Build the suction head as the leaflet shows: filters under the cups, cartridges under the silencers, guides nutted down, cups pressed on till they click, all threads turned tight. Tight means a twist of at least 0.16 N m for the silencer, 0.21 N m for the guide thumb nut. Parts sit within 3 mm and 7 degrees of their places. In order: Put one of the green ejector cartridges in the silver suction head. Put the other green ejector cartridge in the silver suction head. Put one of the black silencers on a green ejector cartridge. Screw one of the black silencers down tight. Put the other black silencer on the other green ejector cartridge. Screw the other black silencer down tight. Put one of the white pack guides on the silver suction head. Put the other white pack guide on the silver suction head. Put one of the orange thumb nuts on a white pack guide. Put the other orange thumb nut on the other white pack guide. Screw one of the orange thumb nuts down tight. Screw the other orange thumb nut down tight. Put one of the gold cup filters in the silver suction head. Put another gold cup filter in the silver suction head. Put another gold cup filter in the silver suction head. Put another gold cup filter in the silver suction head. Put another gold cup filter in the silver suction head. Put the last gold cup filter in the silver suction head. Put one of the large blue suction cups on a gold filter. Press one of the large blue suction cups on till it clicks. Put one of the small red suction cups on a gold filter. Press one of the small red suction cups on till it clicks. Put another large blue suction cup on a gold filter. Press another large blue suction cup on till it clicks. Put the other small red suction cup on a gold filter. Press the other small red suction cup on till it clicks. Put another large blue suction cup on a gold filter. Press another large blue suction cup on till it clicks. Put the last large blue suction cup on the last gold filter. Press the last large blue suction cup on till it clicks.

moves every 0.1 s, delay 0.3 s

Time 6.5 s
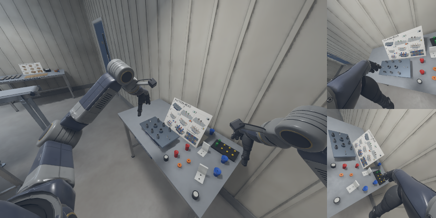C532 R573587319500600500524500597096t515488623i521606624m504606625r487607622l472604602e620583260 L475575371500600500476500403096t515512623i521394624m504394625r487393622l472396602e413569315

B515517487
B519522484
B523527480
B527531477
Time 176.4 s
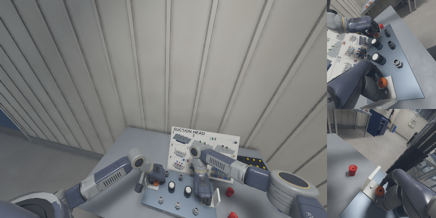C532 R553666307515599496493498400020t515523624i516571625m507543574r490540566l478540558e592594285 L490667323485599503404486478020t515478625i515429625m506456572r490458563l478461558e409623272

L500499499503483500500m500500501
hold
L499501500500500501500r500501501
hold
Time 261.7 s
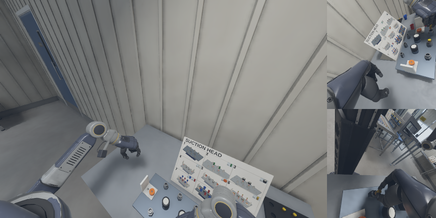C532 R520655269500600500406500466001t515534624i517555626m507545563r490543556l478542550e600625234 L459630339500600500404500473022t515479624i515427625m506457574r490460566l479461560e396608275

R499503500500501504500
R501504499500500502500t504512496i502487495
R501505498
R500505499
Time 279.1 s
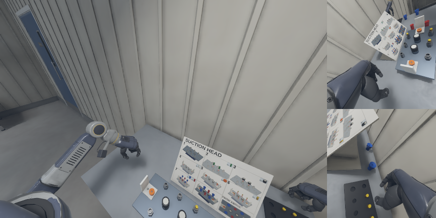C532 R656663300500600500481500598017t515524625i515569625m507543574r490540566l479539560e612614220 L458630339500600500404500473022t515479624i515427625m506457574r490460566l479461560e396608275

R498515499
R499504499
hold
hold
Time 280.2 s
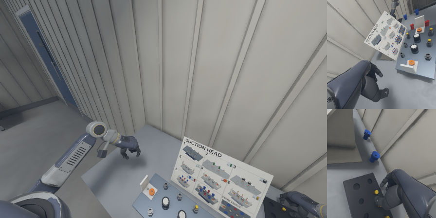C532 R656677300500600500490500600017t515524625i515569625m507543574r490540566l479539560e607619221 L458630339500600500404500473022t515479624i515427625m506457574r490460566l479461560e396608275

R500510500t500506500i500496500
R500519500
R499514499t500505500i500496500
Rt500505500i500496500
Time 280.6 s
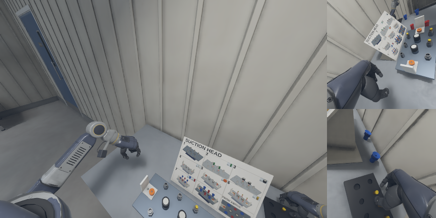C532 R655679301500600500490500600016t515525625i515569625m507543574r490540566l479539560e607619222 L458630339500600500404500473022t515479624i515427625m506457574r490460566l479461560e396608275

R500499499t500504500i500496500
R500499499500501500500t500505500i500496500
Rt500505500i501496500
Rt500505500i501496500
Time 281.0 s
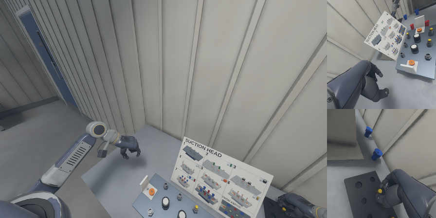C532 R655682300500600500490500600006t515532625i515563625m507543574r490540566l479539560e606619223 L458630339500600500404500473022t515479624i515427625m506457574r490460566l479461560e396608275

R499499499t500505500i501495500
R499497499t500504499i500497499
R499487499t501508497i501492497m500500498r500500498l500500498
R499474499t502513495i502488495m500500497r500500497e505495492
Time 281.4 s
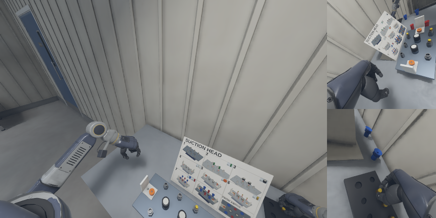C532 R656682301500600500491500600001t515536625i516560626m507543574r490540566l479539560e606619223 L458630339500600500404500473022t515479624i515427625m506457574r490460566l479461560e396608275

R500459499t501512495m500500497l501500497e508491490
R500449499501499500500t501513495i502488496m500500497r500500497e510488491
R499445499500498500500m500500497r500500497l501501497e512485493
R499445499500498500500t501513496m500500497e514483496
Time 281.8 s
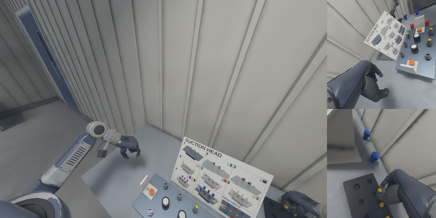C532 R655671301500600500491500600000t515537624i516559625m507543571r490540563l479539557e608617219 L458630339500600500404500473022t515479624i515427625m506457574r490460566l479461560e395608275

R500446499500498501500m500500497r500500497l500500498e515481498
R499446500500498501500m500500497l500500498e516479500
R499445500500498500500m500500497r500501497l500500498e516478501
R499445499500498500500e516476503
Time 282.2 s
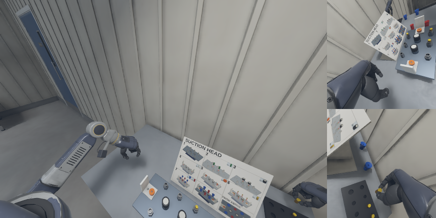C532 R656648300500600500488500599000t515538624i516559625m507544567r490540560l479540554e613611217 L458630339500600500404500473022t515479624i515427625m506457574r490460566l479461560e396609275

R499445499500498501500t501512496m500501498r500501498l500501498e516474504
R498446499500498500500e515473505
R489450500500498500500e512477504
R477457502m500501499r500502499l500501499e508483502
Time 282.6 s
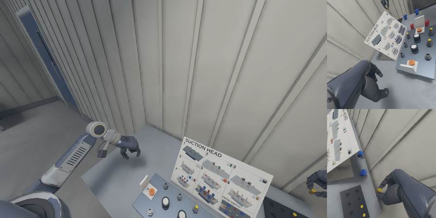C532 R655623301500600500485500599000t515538624i516559625m507544564r490541557l479540552e620600217 L458630339500600500404500473022t515479624i515427625m506457574r490460566l479461560e396608275

R463476504500498500500
R452495505500498500500
R447508506
R447511506500498501500e491517498
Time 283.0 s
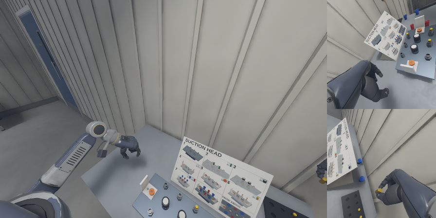C532 R646606302501600500482500598000t515538624i516559625m507545563r490542556l478542551e623594218 L458630339500600500404500473022t515479624i515427625m506457574r490460566l479461560e395608275

R447512506e492515500
R447512507500498500500e491516503
R447512507500498500500e492515506
R448512506500498501500e493513507
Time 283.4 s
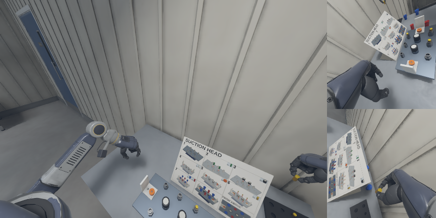C532 R623610305500600500480500598000t515538624i516559625m507546563r490543556l478542551e619602217 L458630339500600500404500473022t515479624i515427625m506457574r490460566l479461560e396608275

R448512506500498501500e493513509
R447512506500498500500e493512513
R447512506500498500500e494511515
R448512506e494510518
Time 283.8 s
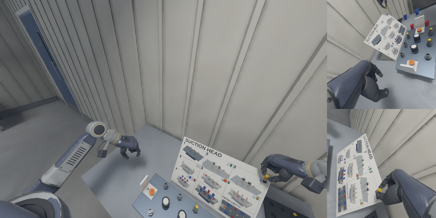C532 R599616308500600500477500597000t515538624i516559625m507546563r490543556l478542551e616608220 L458630339500600500404500473022t515479624i515427625m506457574r490460566l479461560e396608275

R448512506500498501500e494509521
R448512506e493508525
R448512506501498500500e492507528
R448512506501498500500e491506531
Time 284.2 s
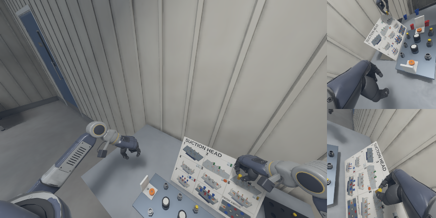C532 R576622311500600500475500597000t515538624i516559625m507546563r490543556l478542551e613612228 L458630339500600500404500473022t515479624i515427625m506457574r490460566l479461560e396608275

R448512506500498500500e488505535
R448512506500498500500e485505537
R448512506e482504537
R448512506501498500500e478504537
